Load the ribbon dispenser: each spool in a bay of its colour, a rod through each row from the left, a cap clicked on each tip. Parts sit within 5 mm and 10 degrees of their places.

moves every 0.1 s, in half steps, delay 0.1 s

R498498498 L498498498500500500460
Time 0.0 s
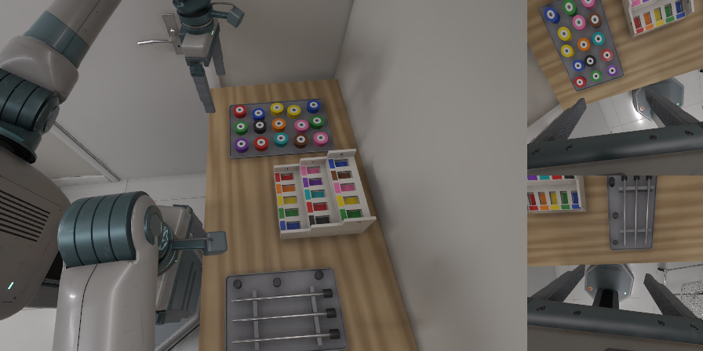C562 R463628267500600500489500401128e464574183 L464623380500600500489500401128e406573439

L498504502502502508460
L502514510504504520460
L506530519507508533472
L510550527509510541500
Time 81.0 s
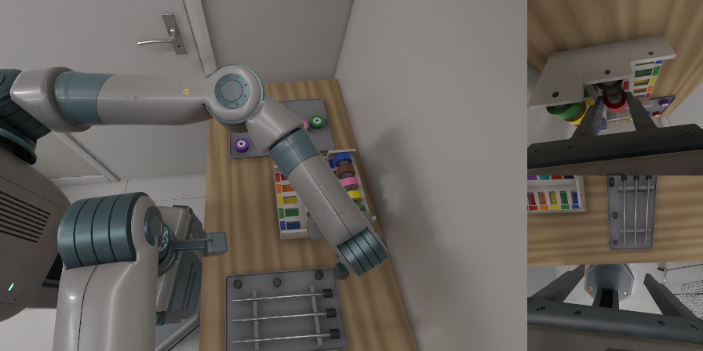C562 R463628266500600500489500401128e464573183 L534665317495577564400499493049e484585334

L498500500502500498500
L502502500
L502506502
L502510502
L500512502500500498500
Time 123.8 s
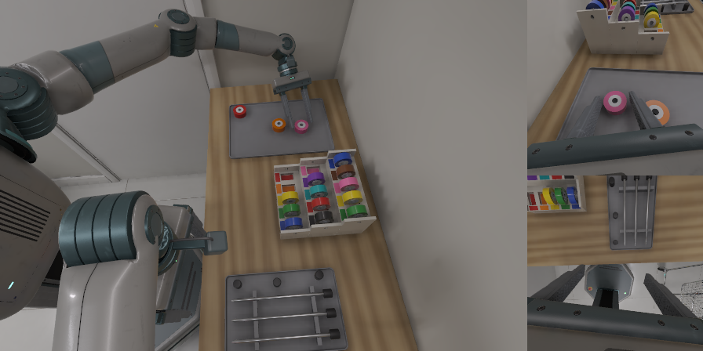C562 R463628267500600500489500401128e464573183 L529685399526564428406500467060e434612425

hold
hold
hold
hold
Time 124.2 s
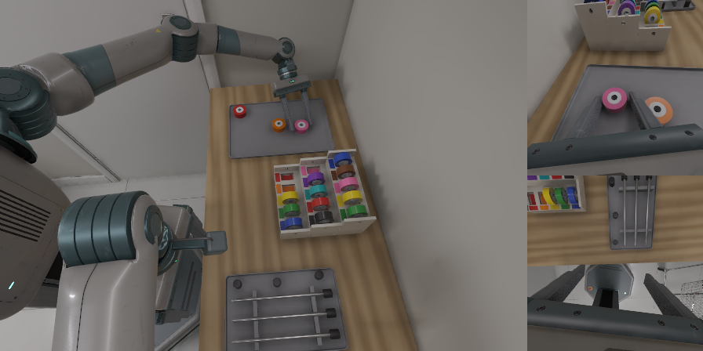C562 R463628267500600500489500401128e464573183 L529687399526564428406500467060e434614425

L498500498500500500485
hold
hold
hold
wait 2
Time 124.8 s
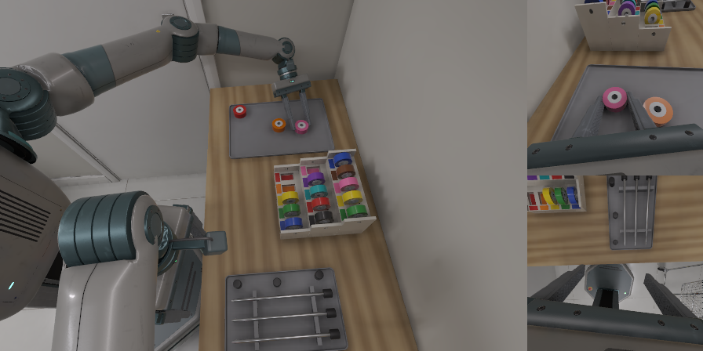C562 R463628267500600500489500401128e464573183 L529687399526564427406500467049e434614424

L497482495506500501500
L496452489513502503496
L498422480526504505500
L498406470537506509500
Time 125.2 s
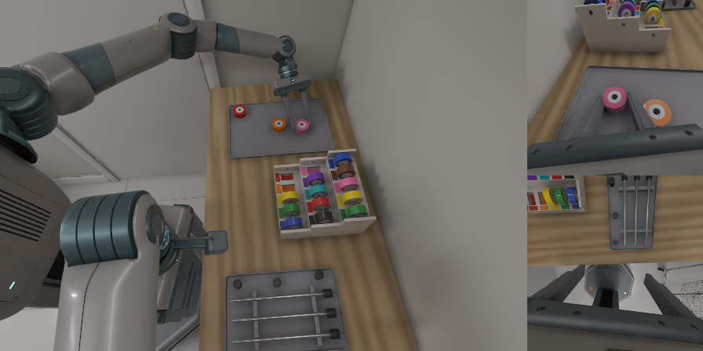C562 R463628267500600500489500401128e464573183 L529682398524568431405501467049e432610427

L499406457545506509500
L502410449549506510500
L502416440551506512500
L503420436551508512500e548440476
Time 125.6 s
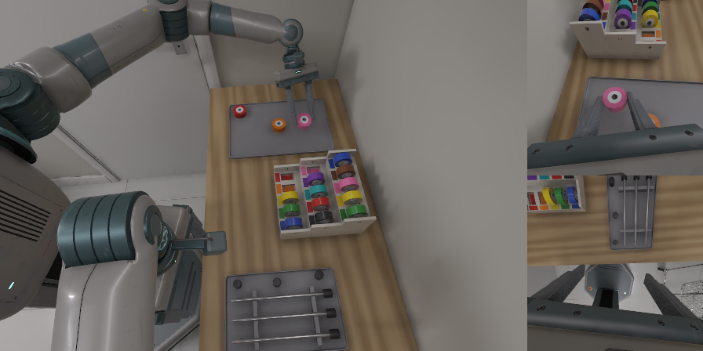C562 R463628267500600500489500401128e464573183 L529668391518585450404503471049e432598429

L504424430553508511500e558442465
L505428423553508511500e572442454
L504434420553506509500
L505440417551506510500
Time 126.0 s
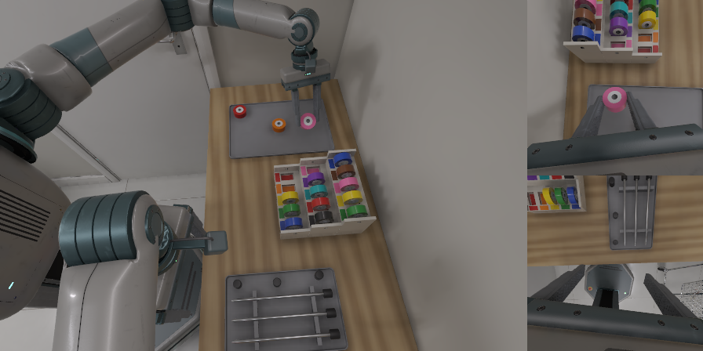C562 R463628267500600500489500401128e464573183 L530657379511596476403505476049e441589423

L503450416551506512500
L503458416551506512500
L503468418553508511500
L504478420553508511500
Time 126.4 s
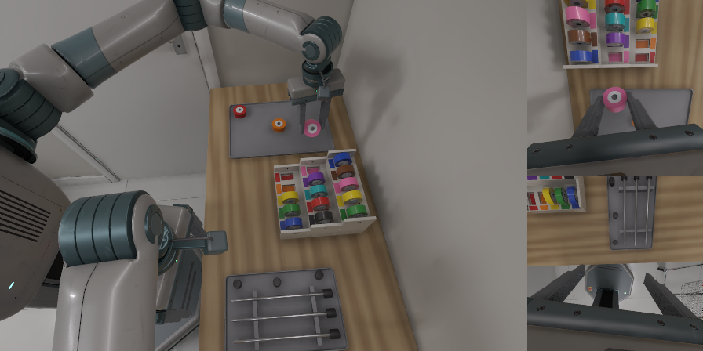C562 R463628267500600500489500401128e464573183 L531650366505600503402505481049e455582410

L504488422553508511500e594468374
L503500426553506509500
L502514432553506509500
L500528441553506509500
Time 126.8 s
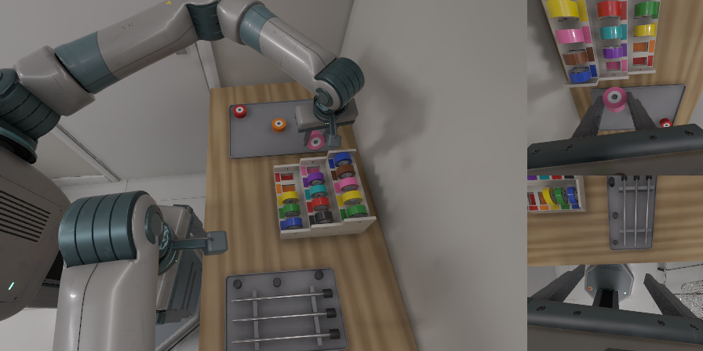C562 R463628267500600500489500401128e464573183 L532650354500595532401504487049e469578391

L500544449551508512500e565510362
L500558459549508510500e559516361
L500564469543506510500e547526374
L500566480534504505500e533534401
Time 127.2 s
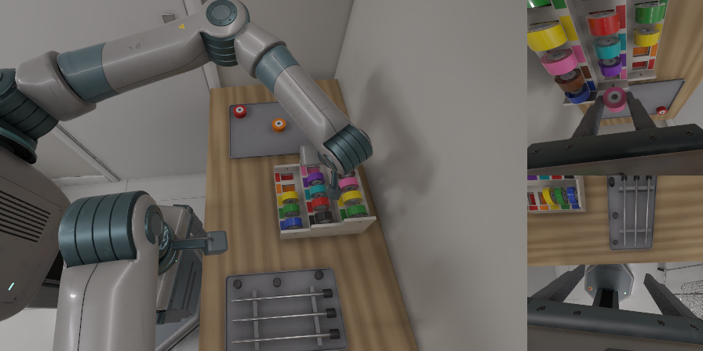C562 R463628266500600500489500401128e464573183 L532658347496582557400501491049e479580370

L498554488521504504500e520538437
hold
L498514498
L498502500
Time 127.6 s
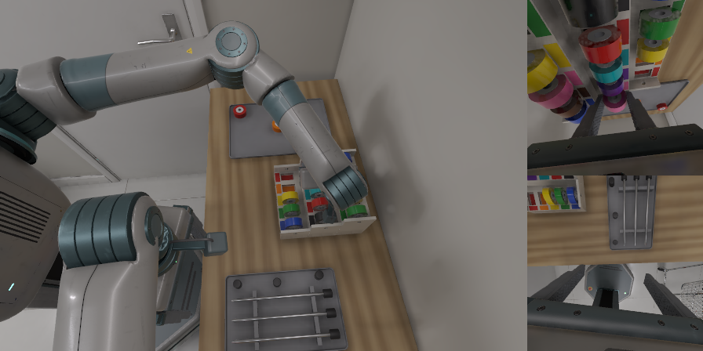C562 R463628266500600500489500401128e464573183 L532665346495577564400500493049e481584363

hold
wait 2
L500500502
L503502505500498500500
L503506505
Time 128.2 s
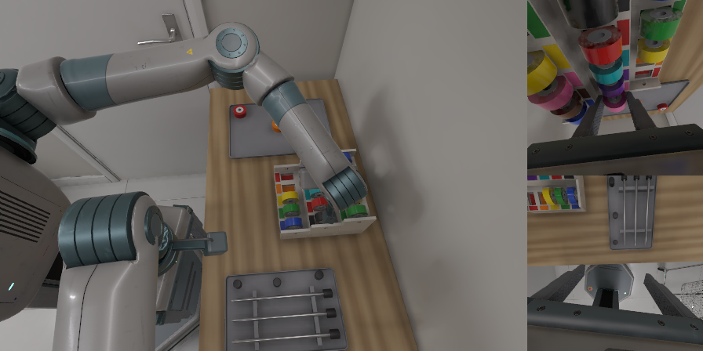C562 R463628266500600500489500401128e464573183 L532666346496577564400500493049e481585362

L501508504
L500512500
L498512500
L498514500
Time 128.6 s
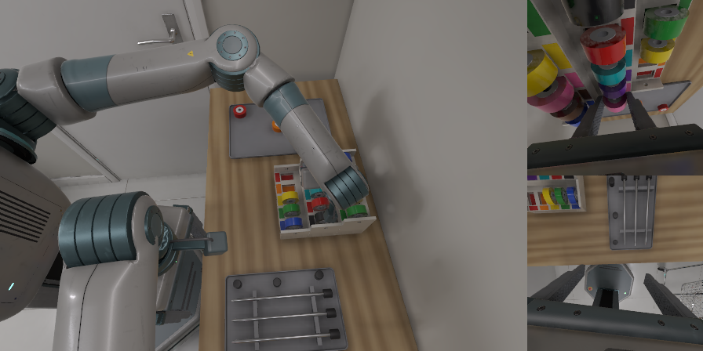C562 R463628266500600500489500401128e464573183 L533667347495577564400500492049e481586362

L498512500
L498508498
hold
hold
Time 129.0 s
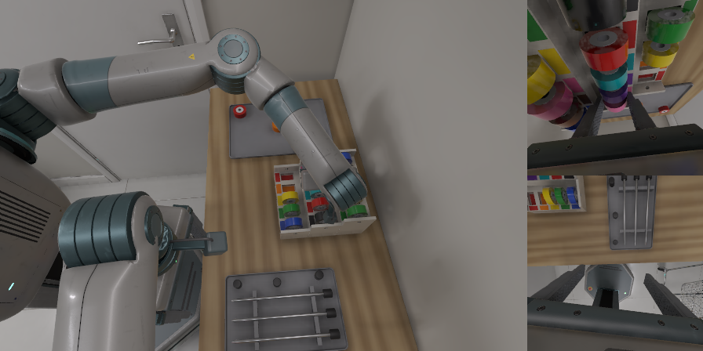C562 R463628266500600500489500401128e464573183 L533669347495576564400500492049e481587362

L498500498500500500510
L498500498500500500506
hold
hold
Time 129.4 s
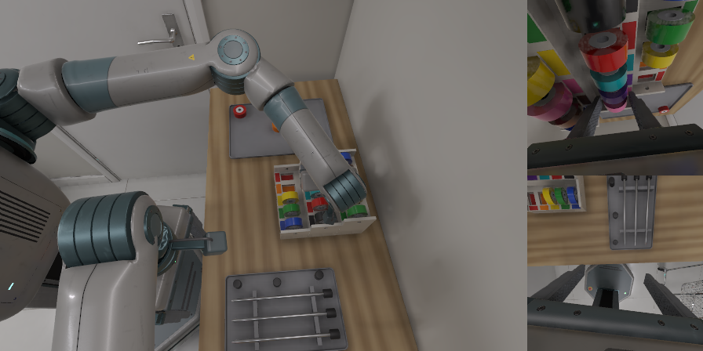C562 R463628266500600500489500401128e464573183 L533670347495576564400500492055e481587362

L498492498
L492458500496502499500
L485422499491504496500
L473390506482506491500e474426573
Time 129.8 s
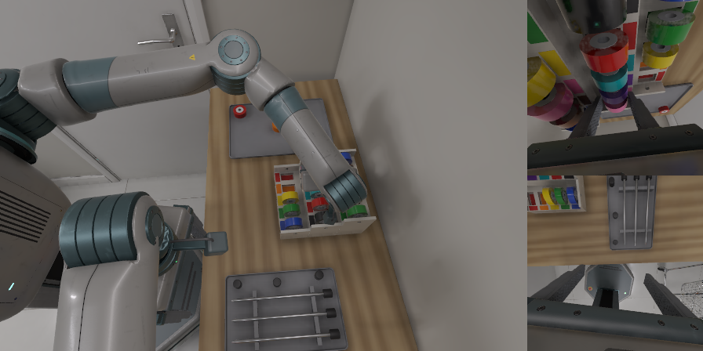C562 R463628266500600500489500401128e464573183 L533667347495577564400500492055e481584364

L456378515478506490500e460404592
L440380527473506489500e442394612
L426390536471506490500e428408625
L413402545469508488500e414432638
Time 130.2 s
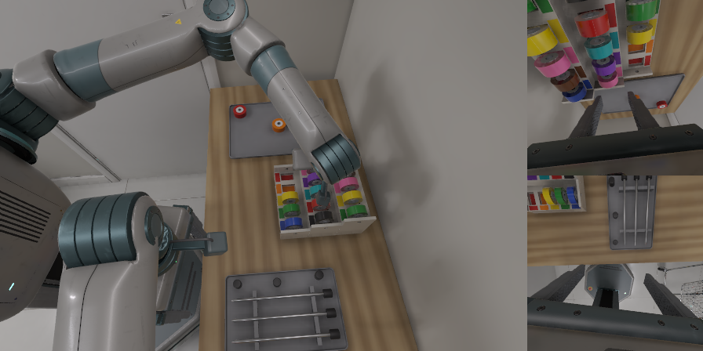C562 R463628267500600500489500401128e464573183 L526649349502584554400505496055e473569381

L404414550469508488500e401454645
L397426556467508488500e388474650
L394436561467508488500e375490648
L396452560467508488500
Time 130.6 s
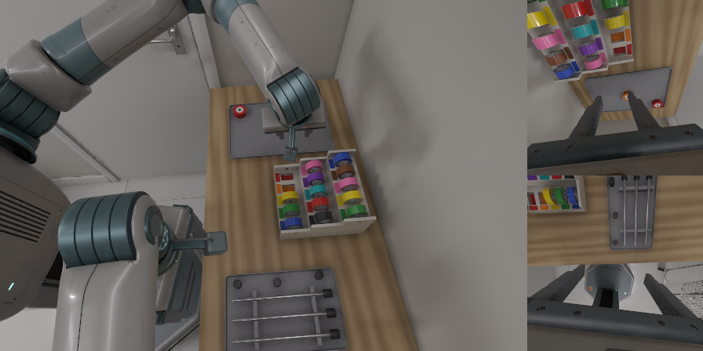C562 R463628267500600500489500401128e464573183 L512636357511592538401512500055e456562405

L405466554469508490500
L430482537478504492500
L461490520
L485496505
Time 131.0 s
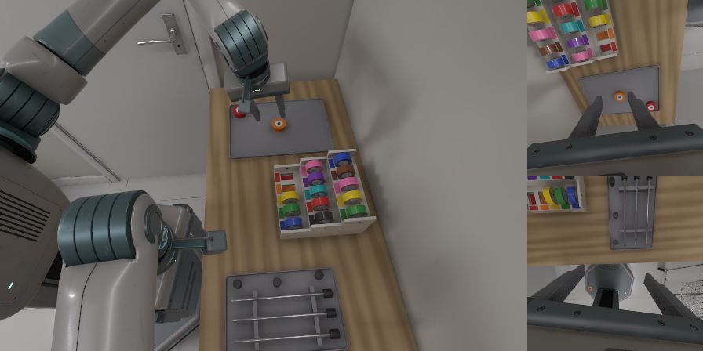C562 R462628267500600500489500401128e464573183 L498630366518596523402518501055e439566422

hold
hold
hold
hold
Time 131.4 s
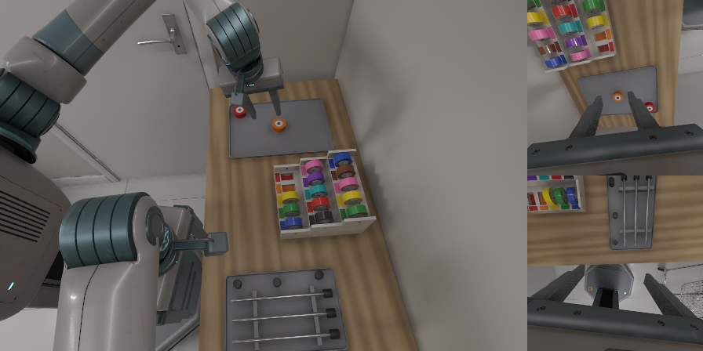C562 R463628266500600500489500401128e464573183 L498630366518596522402518501055e438566422

hold
L496498501
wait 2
L496496499
hold
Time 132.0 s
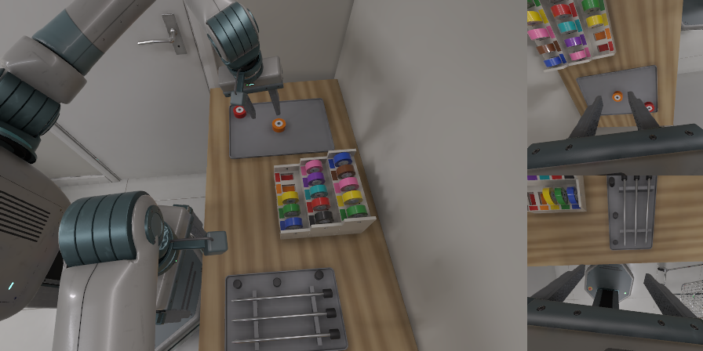C562 R463628267500600500489500401128e464573183 L497630367518596522402518501055e438566422

hold
B502496500
B506484500
B512470499
B515462499
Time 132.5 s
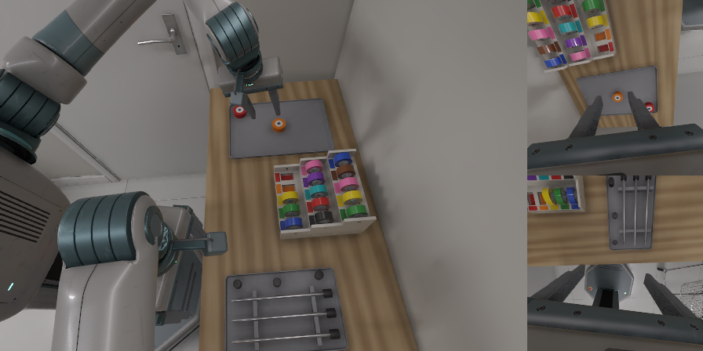C562 R463627264500600499489499401128e465573177 L498630364518596521402518500055e440566416

B515464499
B510475499
hold
hold
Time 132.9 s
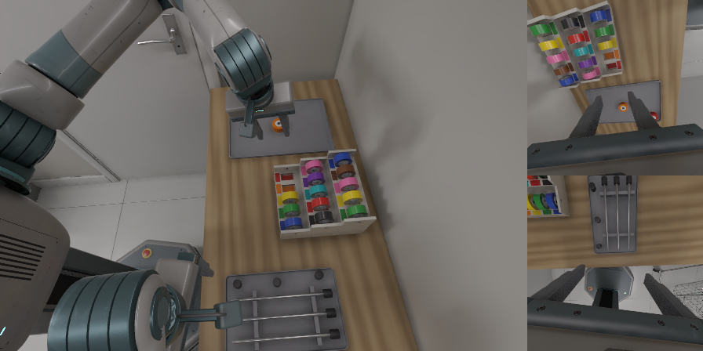C562 R468628247499600501489501401128e468573165 L503630346518596523402518501055e443566405

hold
hold
hold
hold
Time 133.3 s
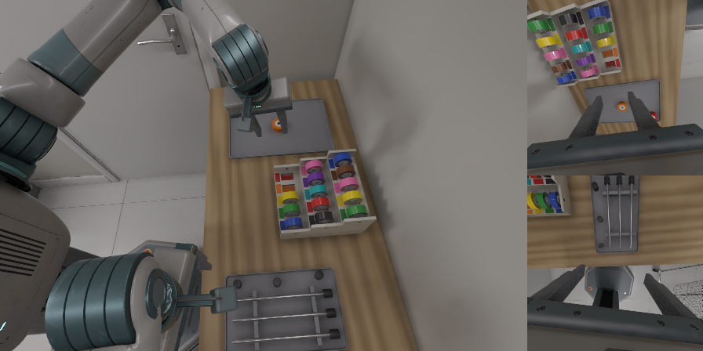C562 R467628251500600499489499401128e468573166 L502630351518596522402518501055e443566406

hold
hold
hold
hold
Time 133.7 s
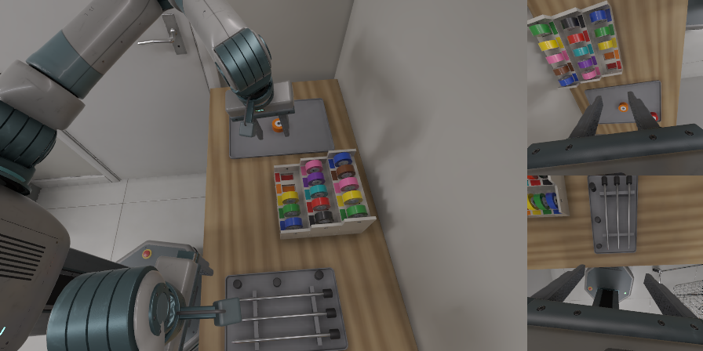C562 R467628249500600500489500401128e468573166 L502630349518596522402518501055e443566406

hold
hold
hold
L500510518512508500505
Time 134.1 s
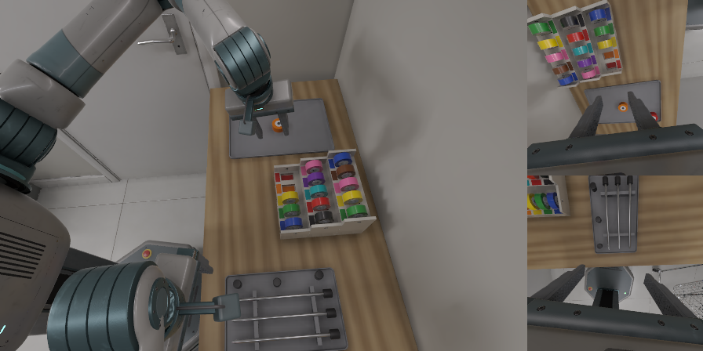C562 R467628250500600500489500401128e468573166 L502630349518596522402518501055e443566406

L501524543522516499500
L505548573533524499500
L507566594536526499500
L510580608538528498500
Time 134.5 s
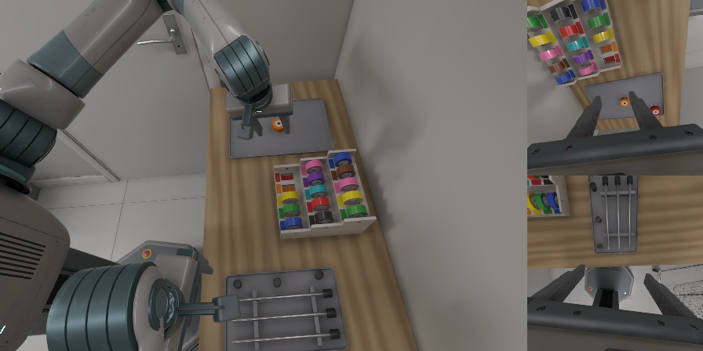C562 R467628250500600500489500401128e468573166 L503635357520593531402518511060e442569407

L509586614536526499500e469542529
L509590614535524499500
L509592613533524499500
L509594611533524499500
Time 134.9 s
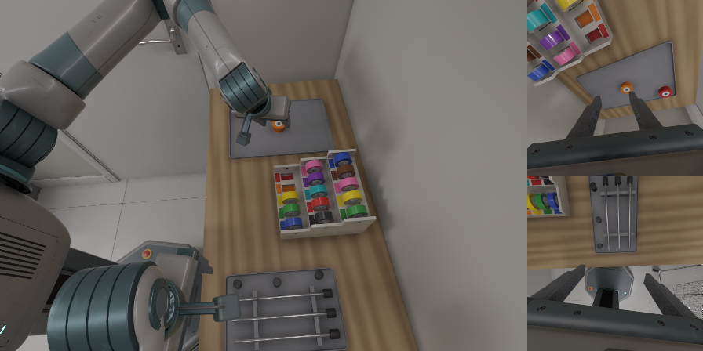C562 R467628250500600500489500401128e468573166 L505649375526585545405514528060e437576412

L510596608532524497500
L510598606534524497500e473560520
L509598600536526499500e479560517
Re500500500 L505592585536526499500e488562509
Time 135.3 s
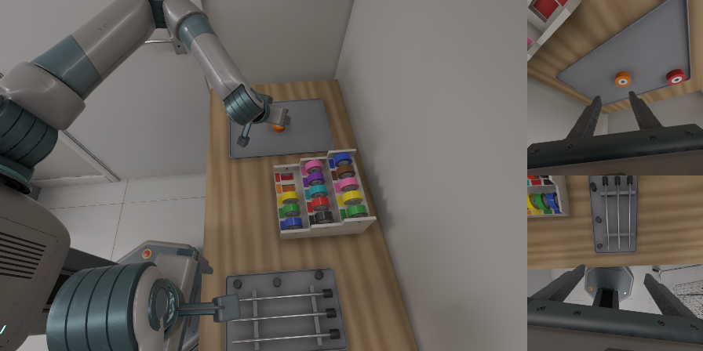C562 R467628250500600500489500401128e468573166 L507665392533576556410508542060e432585415

L505578562535526499500e496556501
L501552536524518497500e504538497
Le504520497
L498508502506504499500
